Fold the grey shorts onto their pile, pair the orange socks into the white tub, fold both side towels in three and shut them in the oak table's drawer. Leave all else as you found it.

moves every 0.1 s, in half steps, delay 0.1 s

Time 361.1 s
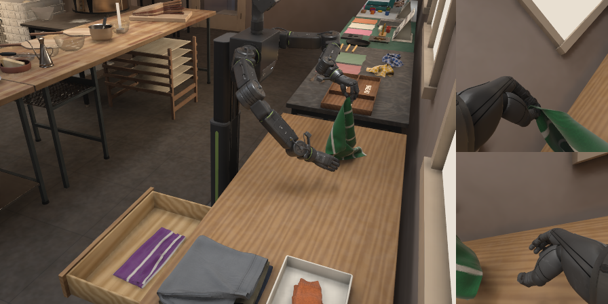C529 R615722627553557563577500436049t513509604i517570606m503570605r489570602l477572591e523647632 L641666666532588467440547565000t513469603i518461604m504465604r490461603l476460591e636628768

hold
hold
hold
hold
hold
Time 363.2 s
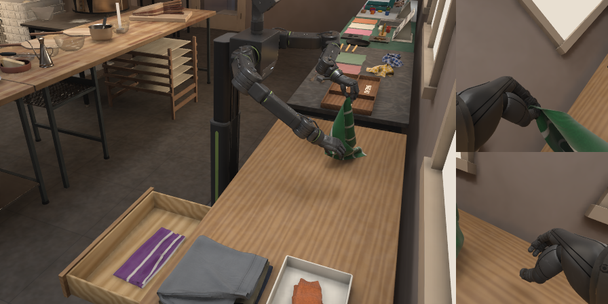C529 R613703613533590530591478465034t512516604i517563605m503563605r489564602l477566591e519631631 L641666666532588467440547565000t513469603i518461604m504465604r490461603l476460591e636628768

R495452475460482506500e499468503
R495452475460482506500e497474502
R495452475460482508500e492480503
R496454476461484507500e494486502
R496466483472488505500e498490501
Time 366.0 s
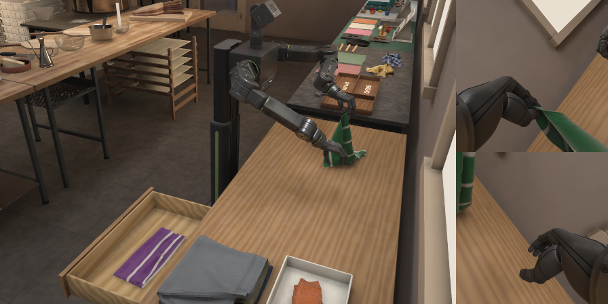C529 R612710604524597498597476491035t512516605i517563605m503563605r489564602l477566591e517642632 L641686666532588467440547565000t513469603i518461604m504465604r490461603l476460591e636647768

Re501528502 Le500526500
hold
R499498506 L498500504
hold
L499500503
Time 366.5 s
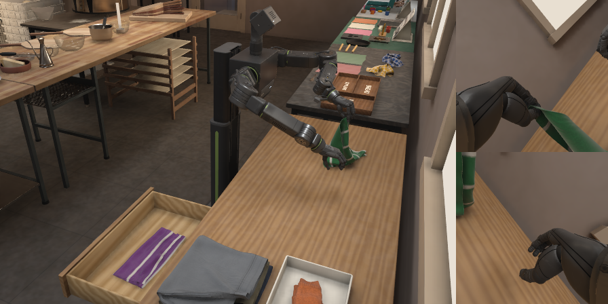C529 R612715604524597498597476491035t512516605i517563605m503563605r489564602l477566591e516648632 L641690666532588467440547565000t513469603i518461604m504465604r490461603l476460591e636653768

hold
hold
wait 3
B502493501
B506480503
B510466505
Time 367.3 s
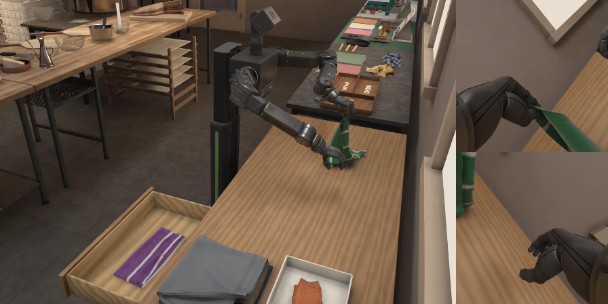C529 R612714604524597497597476492035t512516605i517563605m503563605r489564602l477566591e516648632 L641690665532588466439547564000t513469603i518461604m504465604r490461603l476460591e635653767

B513456507
B514452507
B514454507
B511463505
B507475504
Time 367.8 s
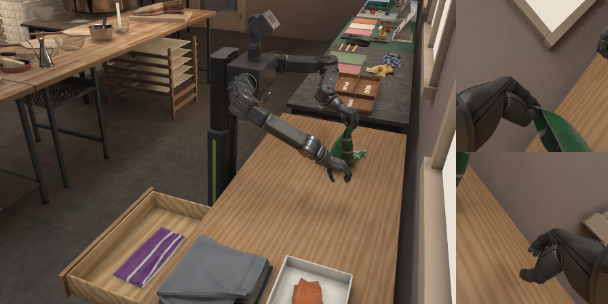C529 R611716580524597499597476494035t512516605i517563605m503563605r489564602l477566591e515648609 L639691642533589468438546563000t513469603i518461604m504465604r490461603l476460591e631653747

B503489502
hold
hold
hold
hold
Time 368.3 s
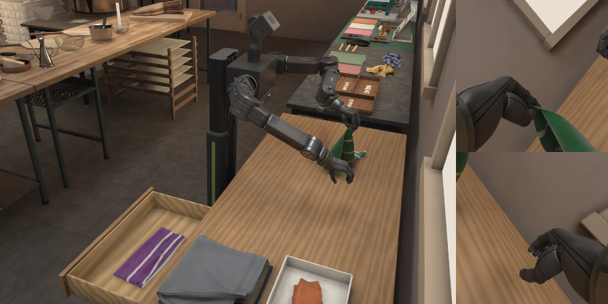C529 R612715578524597498597476495035t512516605i517563605m503563605r489564602l477566591e515647602 L639690641533588467438547563000t513469603i518461604m504465604r490461603l476460591e631653742

hold
hold
hold
hold
hold
